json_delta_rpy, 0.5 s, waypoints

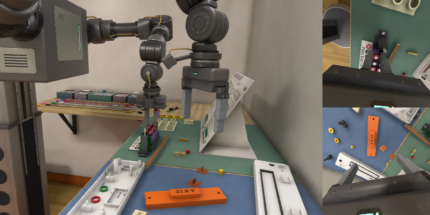R 571 -321 193, 0 0 -100, -50 86 -1, 110. L 426 37 62, 0 0 -100, 99 -14 0, 21. Camera 494 -833 337, -3 97 -23, 100 4 3

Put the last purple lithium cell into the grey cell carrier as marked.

{"right": {"position": {"x": -0.1, "y": 0.1, "z": 0.1}}, "left": {"position": {"x": 4.4, "y": 53.9, "z": 57.8}, "rotation": {"roll": -0.1, "pitch": 0.4, "yaw": -9.6}, "grip": 0.27}}
